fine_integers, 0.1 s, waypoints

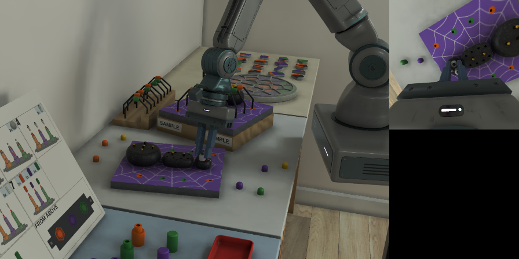R 481 176 862, 12 23 -97, 90 -43 0, 15. Base. Camera 465 1450 1419, 3 -93 -36, -100 -5 5
48066,17597,86177,-25276,-15869,-3379,1484,0,0,0

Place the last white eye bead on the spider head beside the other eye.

48127,17635,86056,-25282,-15866,-3370,0,5,0,-2
